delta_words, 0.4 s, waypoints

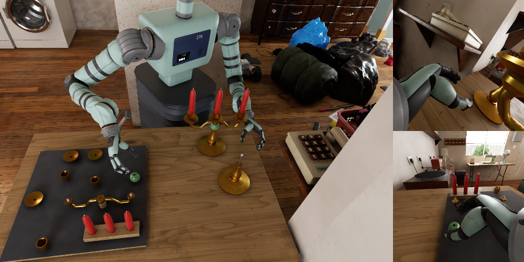R -173 704 530, 68 70 -19, -27 0 -96, 52, tips 12 7 104, 17 72 106, 3 71 106. L 268 723 669, -40 30 -87, -91 0 41, 52, tips 13 -7 105, 18 -72 105, 4 -72 105. Base. Camera 790, 5 71 71, 100 -7 0

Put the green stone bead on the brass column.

R left 30 down 25 near 2 cw 4 tipleft 1 open 1t500500500i500500500m500500500 L right 0 close 1t500500500i500500499m500500500
